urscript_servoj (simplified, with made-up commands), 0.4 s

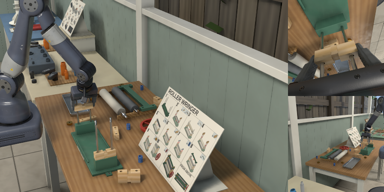R joints 24 30 113 31 53 -136, 366 -38 153, 1 45 -90, -100 1 0, 85. Torso joints 532. Base. Camera -2 -1599 898, 36 84 -41, 92 -40 -1
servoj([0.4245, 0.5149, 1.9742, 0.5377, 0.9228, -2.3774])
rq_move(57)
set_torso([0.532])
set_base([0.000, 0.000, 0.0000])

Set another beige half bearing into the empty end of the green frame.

servoj([0.4256, 0.6754, 1.9884, 0.6210, 0.7743, -2.5044])
rq_move(79)
set_base([0.000, 0.000, 0.0002])
